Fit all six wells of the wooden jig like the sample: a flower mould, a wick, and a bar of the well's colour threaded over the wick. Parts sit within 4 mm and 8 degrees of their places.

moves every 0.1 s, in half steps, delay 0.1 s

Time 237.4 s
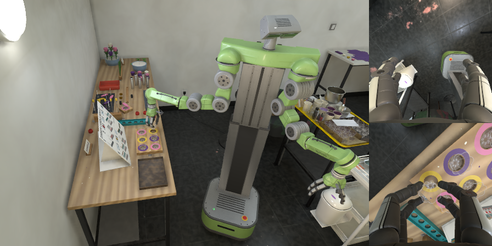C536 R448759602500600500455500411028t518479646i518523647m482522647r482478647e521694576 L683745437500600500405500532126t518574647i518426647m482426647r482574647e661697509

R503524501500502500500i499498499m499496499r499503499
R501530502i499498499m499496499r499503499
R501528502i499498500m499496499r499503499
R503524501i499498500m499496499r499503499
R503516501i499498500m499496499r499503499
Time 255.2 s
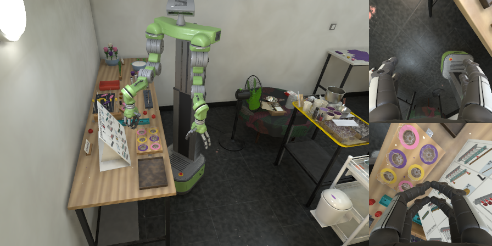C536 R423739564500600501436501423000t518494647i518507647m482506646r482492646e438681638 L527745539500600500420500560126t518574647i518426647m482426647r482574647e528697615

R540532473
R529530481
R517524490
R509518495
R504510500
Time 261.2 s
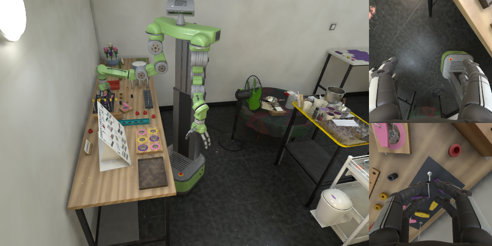C536 R344754684500600500433500425015t518485647i518515647m482515647r482484646e420699693 L526745539500600500420500560126t518574647i518426647m482426647r482574647e528697615

Re492534498
hold
hold
R501508502
R502518503
R502526503
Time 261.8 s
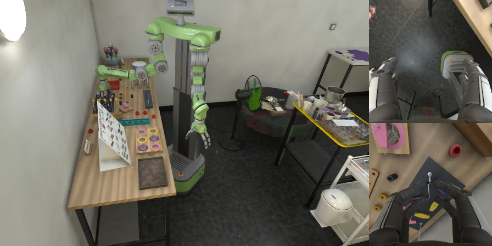C536 R344757684500600500433500425015t518485647i518515647m482515647r482484646e420700693 L526745539500600500420500560126t518574647i518426647m482426647r482574647e528697615

R501528502
R501524502
R503518501
R503510501
hold
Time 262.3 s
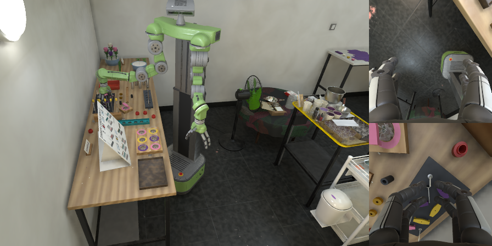C536 R344762684500600500433500425015t518485647i518515647m482515647r482484646e421702693 L526745539500600500420500560126t518574647i518426647m482426647r482574647e528697615

hold
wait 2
R502500503t500506500i500495500m500494500r500505500
hold
Rt500506500i500494500m500494500
Rt500506499i500494499m500494499r500505500
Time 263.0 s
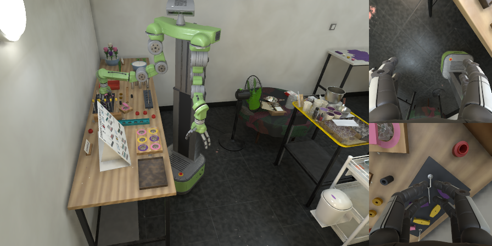C536 R344763684500600500433500425005t518490647i518511647m482510647r482489646e421702693 L526745539500600500420500560126t518574647i518426647m482426647r482574647e528697615

Rt500506500i500494500m500494500r500505501
Ri500495500r500505500
Rt500501500i500499500m500499500r500503500
Rt500501498i500497498m500498498r500502498
hold
hold
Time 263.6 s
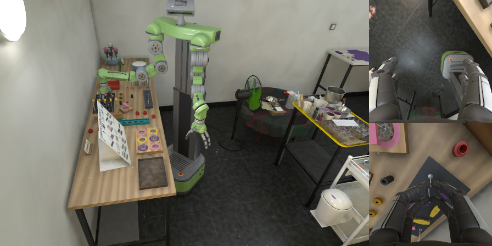C536 R344762684500600500433500425000t518493647i518509647m482506647r482492647e421702693 L526745539500600500420500560126t518574647i518426647m482426647r482574647e528697615

hold
R501486502
R501470502
R503452501
R502438499
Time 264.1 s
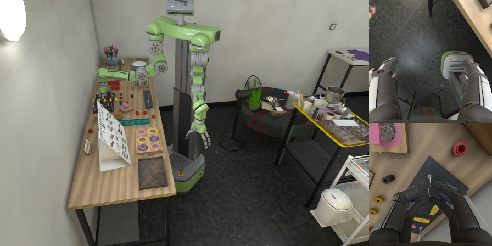C536 R344758684499600500433500425000t518493646i518508647m482506646r482492646e421700693 L526745539500600500420500560126t518574647i518426647m482426647r482574647e528697615

R495424491
R491416480
R483416459
R480418440
R484420431
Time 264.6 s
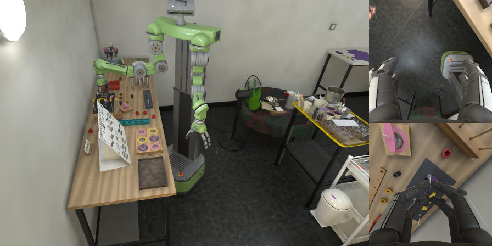C536 R341738677499600500433500425000t518493646i518508647m482506646r482492646e415689690 L527745539500600500420500560126t518574647i518426647m482426647r482574647e528697615

R491420427
R501422426e475452468
R507420424e478456466 Le500500500
R514424423500498500500
R521432419e490456462 Le499502498
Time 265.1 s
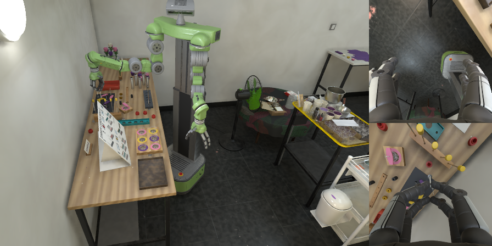C536 R340716657499600500433500425000t518493646i518508647m482506646r482492646e410675681 L526745539500600500420500560126t518574647i518426647m482426647r482574647e528697615

R528450412
R536466406e500478456
R545476405e506484458 Le499502498
R549478405e511484459 Le499504498
R554480409497498499500e512486461 Le499504498
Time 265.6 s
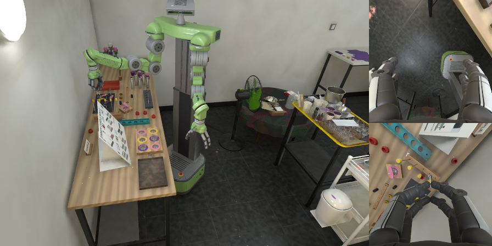C536 R350706632499600501434500425000t518493646i518508647m482506646r482492646e411668670 L526745539500600500420500560126t518574647i518426647m482426647r482574647e528698615

R560482411e514490460 Le499504498
R564490415
R568498417
R568514422
R570530425
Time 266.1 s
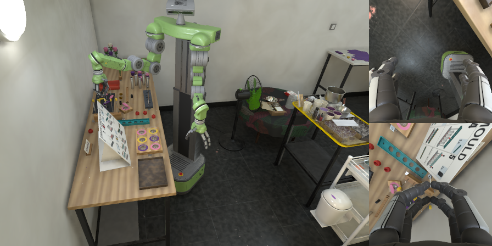C536 R366703608499600500435500424000t518493646i518508647m482506646r482492646e417667660 L527745539500600500420500560126t518574647i518426647m482426647r482574647e528698615

R569542431
R568546434499498498500
R572548436
R573548438e526538469 Le500494500
R575550441e528536472
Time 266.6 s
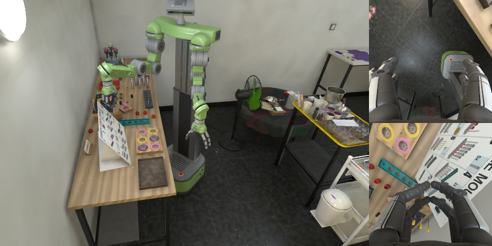C536 R386715589500600501435501424000t518493646i518508647m482506646r482492646e424674652 L527745539500600500420500560126t518574647i518426647m482426647r482574647e528698615

R576550443
R577548445498498501500
R577548445
R578548446
R577548449
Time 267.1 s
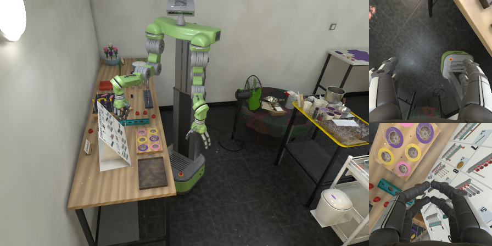C536 R406729573499600501436500423000t518493646i518508647m482506646r482492646e432679644 L527745539500600500420500560126t518574647i518426647m482426647r482574647e528698615

R575546455
R570544458
R563540464
R555534471
R541532479
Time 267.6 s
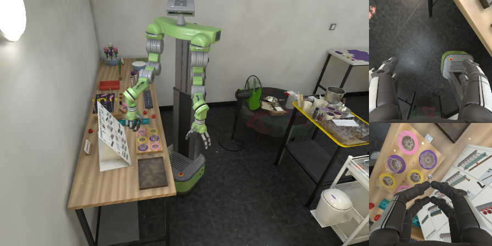C536 R425742561499600501436500423000t518493646i518508647m482506646r482492646e440681636 L527745539500600500420500560126t518574647i518426647m482426647r482574647e528698615

R527530487
R517526493
R510518497
R505510501
hold
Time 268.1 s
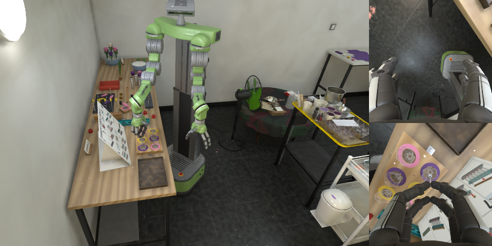C536 R432749557500600501436500423000t518493646i518508647m482506646r482492646e442683634 L527745539500600500420500560126t518574647i518426647m482426647r482574647e528698615

hold
hold
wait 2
R498498504
hold
hold
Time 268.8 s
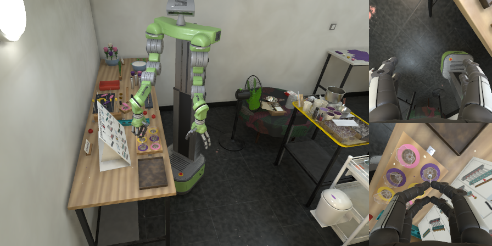C536 R431749558500600500436500423000t518493646i518508647m482506646r482492646e441683634 L527745539500600500420500560126t518574647i518426647m482426647r482574647e528697615

R499498505
hold
hold
R499506503
R498516501
R498528501
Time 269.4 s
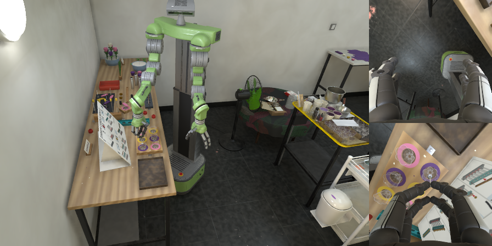C536 R431750558500600500436500423000t518493646i518508647m482506646r482492646e441684634 L527745539500600500420500560126t518574647i518426647m482426647r482574647e528698615

R499534503
R500534504
R499530503
R501522502
R499514503
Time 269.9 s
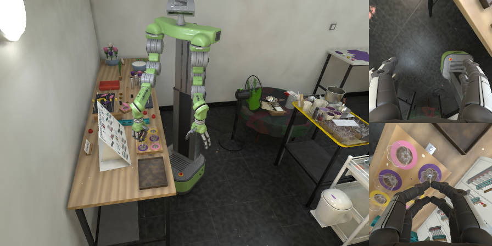C536 R431759557500600501436500423000t518493646i518508647m482506646r482492646e441686633 L527745539500600500420500560126t518574647i518426647m482426647r482574647e528698615

R500508504
hold
hold
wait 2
Rt500501500i500499500m500499500r500501500
Rt500499500i500499500m500499500r500501500
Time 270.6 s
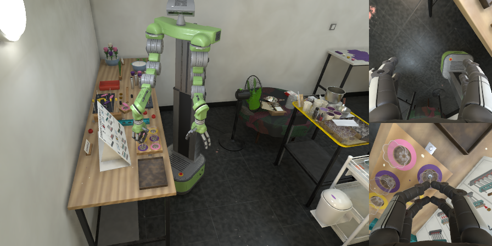C536 R431760558500600500436500423000t518493646i518508647m482506646r482492646e441687634 L527745539500600500420500560126t518574647i518426647m482426647r482574647e528697615

Ri500501500m500501500r500499500
Rt500498500i500502500m500502500r500498500
Rt500498500i500503500m500503500r500497500
Rt500497500i500504500m500504500r500497500
Rt500494500i500506500m500507500r500495500
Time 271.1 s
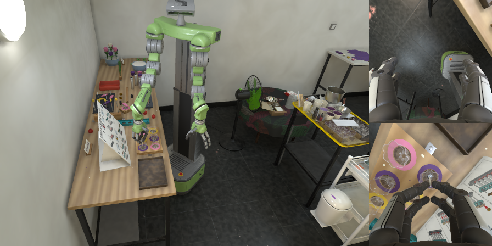C536 R431760558500600500436500423005t518490647i518511647m482509646r482489646e441687634 L527745539500600500420500560126t518574647i518426647m482426647r482574647e528697615

Rm500507500
Rr500496500
Rr500498500
hold
hold
R499486503
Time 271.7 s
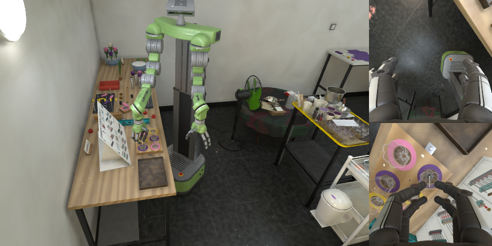C536 R431760558500600500436500423015t518485647i518516647m482515646r482485646e441687634 L527745539500600500420500560126t518574647i518426647m482426647r482574647e528697615

R499470503
R496454505
R487442510
R469436518500504500500
R447438528500508500500
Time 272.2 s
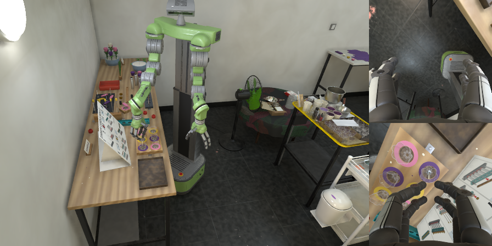C536 R428748559499600500435499424015t518485647i518516647m482516646r482485646e440683636 L527745539500600500420500560126t518574647i518426647m482426647r482574647e528697615

R431440537500510500500
R421440543502512499500
R418440547502514499500
R420440550500514500500
R424442553500514500500
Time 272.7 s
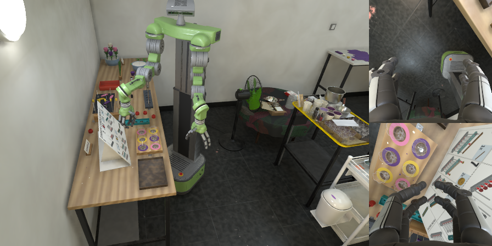C536 R408732569500600499427500432015t518485647i518516647m482516646r482485646e432678643 L527745539500600500420500560126t518574647i518426647m482426647r482574647e528697615

R425440554503514501500
R426440556503514501500
R428442560502514499500
R429444561500514500500
R430444563501514502500
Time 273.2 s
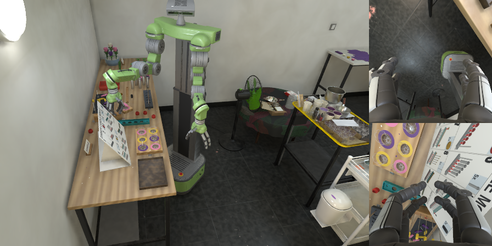C536 R388717584500600499418500442015t518485647i518516647m482516646r482485646e424670651 L527745539500600500420500560126t518574647i518426647m482426647r482574647e528697615

R431448569503514501500
R431454574502514499500
R431466576500516500500
R430476579500516500500
R430484584500518500500
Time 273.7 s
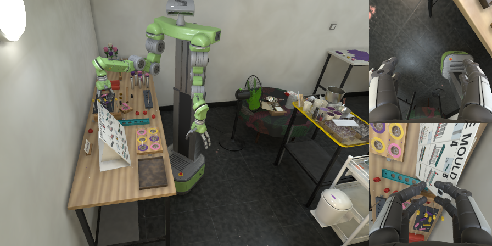C536 R368706603500600500411500454015t518485647i518516647m482516646r482485646e417663660 L527745539500600500420500560126t518574647i518426647m482426647r482574647e528698615

R432490587501518502500
R437506587503516501500
R438520586503516501500
R443534586500516500500
R445540585500516500500
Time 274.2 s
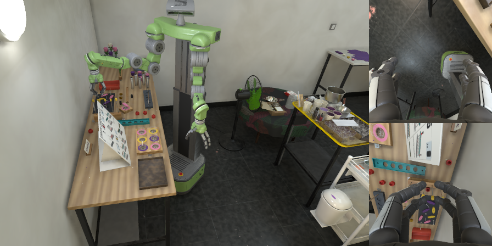C536 R351709626500600500405500469015t518485647i518516647m482516646r482485646e412665670 L527745539500600500420500560126t518574647i518426647m482426647r482574647e528697615

R446542584501518502500
R447542585501516502500
R449546584501516502500
R451548583501516502500
R455554579501514502500
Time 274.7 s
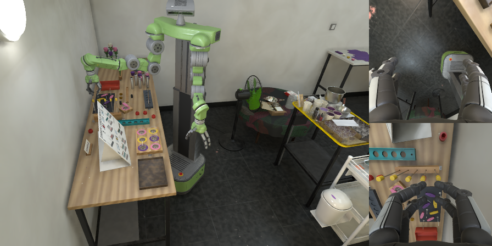C536 R336722648500600500401501484015t518485647i518516647m482516646r482485646e406672678 L526745539500600500420500560126t518574647i518426647m482426647r482574647e528697615

R459560577501514502500
R460564576501514502500
R459566574499512503500
R462564570499512503500
R466558565500510500500
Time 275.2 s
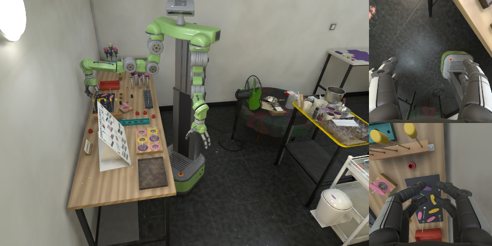C536 R324739668500600500400500496015t518485647i518516647m482516646r482485646e399680685 L526745539500600500420500560126t518574647i518426647m482426647r482574647e528697615

R470550556501508502500
R477546548501508502500
R484540537501506502500
R489534525499504503500
R493526516
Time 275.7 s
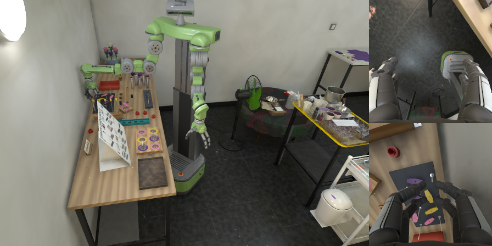C536 R318752680501600500400501503015t518485647i518516647m482516646r482485646e394684690 L526745539500600500420500560126t518574647i518426647m482426647r482574647e528698615

R497518511501502502500
hold
hold
R503498501
hold
hold
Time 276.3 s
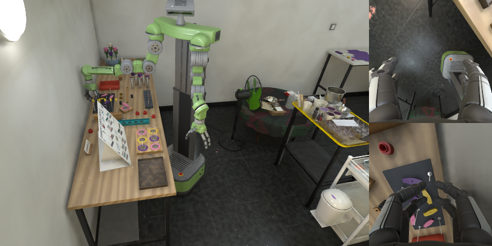C536 R317754681500600500400500504015t518485647i518516647m482516646r482485646e394685690 L526745539500600500420500560126t518574647i518426647m482426647r482574647e528698615

hold
hold
R503498498
hold
R504498500
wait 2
R503508501
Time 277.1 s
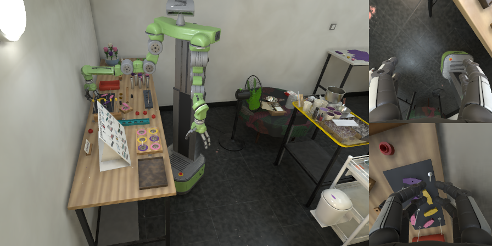C536 R318754681500600500400500504015t518485647i518516647m482516646r482485646e394686690 L526745539500600500420500560126t518574647i518426647m482426647r482574647e528698615

R504518502
R505526501
R503528501
R503524501
R501516502
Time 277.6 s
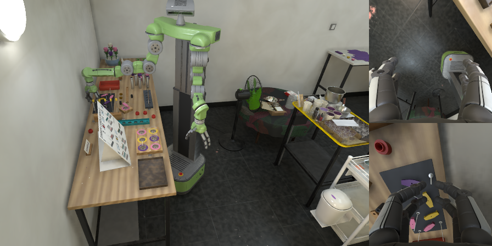C536 R318760681500600500400500504015t518485647i518516647m482516646r482485646e394688690 L526745539500600500420500560126t518574647i518426647m482426647r482574647e528698615

R503508501
hold
hold
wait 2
R501500502t500505500i500494500m500495500r500505500
hold
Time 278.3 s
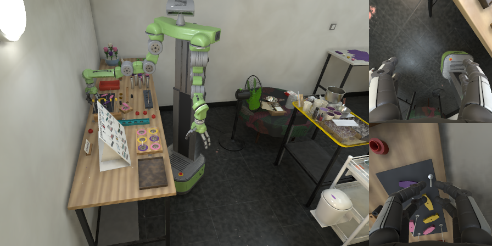C536 R318762681500600500400500504014t518485647i518515647m482515646r482485647e394689690 L526745539500600500420500560126t518574647i518426647m482426647r482574647e528698615

Rt500505500i500494500
Rt500505500i500494499m500495500r500505500
Rt500505500i500494499m500495500r500505500
Rt500505500i500495500m500495500r500505500
Rt500501500i500499500m500497500r500502500
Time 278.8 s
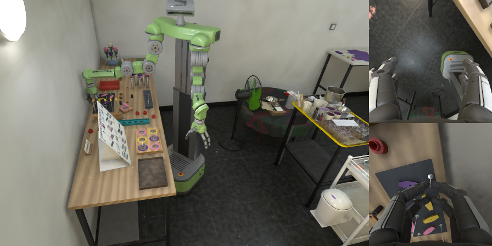C536 R318762681500600500400500504000t518493647i518508647m482508647r482493647e394689690 L526745539500600500420500560126t518574647i518426647m482426647r482574647e528698615

Rt500501499i500497498m500499499r500501499
hold
hold
Rt500502499i500498499
hold
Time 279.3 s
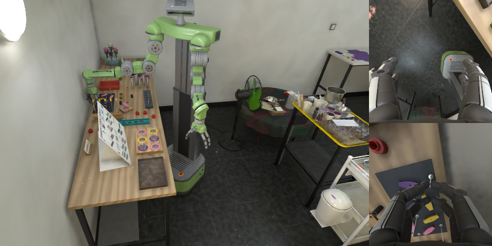C536 R318762681500600500400500504000t518492647i518508646m482507646r482493646e394689690 L526745539500600500420500560126t518574647i518426647m482426647r482574647e528698615

hold
R502484499
R502468499
R503452501
R504438500
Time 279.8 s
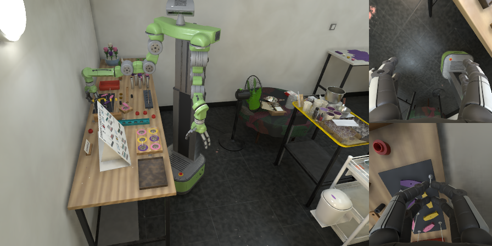C536 R318757681500600500400500504000t518492647i518508646m482507646r482493646e394686690 L526745539500600500420500560126t518574647i518426647m482426647r482574647e528698615

R508422491
R514414476
R524414457
R530416439
R534420430
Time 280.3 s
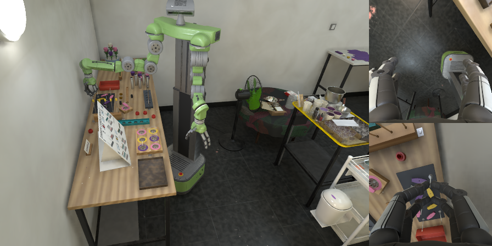C536 R322735672499600501400499504000t518492647i518508646m482507646r482493646e398677687 L526745539500600500420500560126t518574647i518426647m482426647r482574647e528698615

R535420427
R532420427
R532420427499498498500
R533422424
R531426420
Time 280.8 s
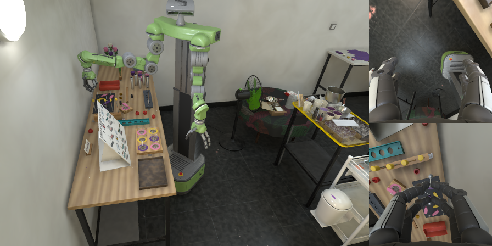C536 R330714652499600501400499503000t518492647i518508646m482507646r482493646e402665679 L526745539500600500420500560126t518574647i518426647m482426647r482574647e528698615

R532438415
R535450408
R538456405
R538458405
R540460406
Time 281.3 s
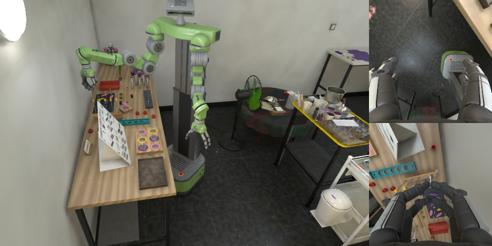C536 R339700627500600501400500503000t518492647i518508646m482507646r482493646e403658667 L526745539500600500420500560126t518574647i518426647m482426647r482574647e528698615

R542460405
R545464405
R548470406
R551478408498498501500
R558484407
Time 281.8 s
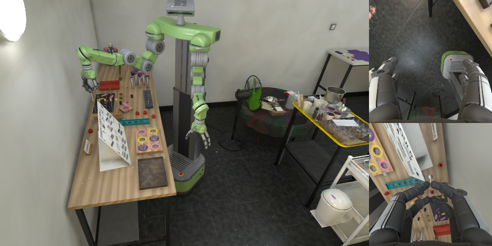C536 R352692601500600501400500502000t518492647i518508646m482507646r482493646e405651653 L526745539500600500420500560126t518574647i518426647m482426647r482574647e528698615

R561490410
R563496413
R570504416
R573512422
R575526430
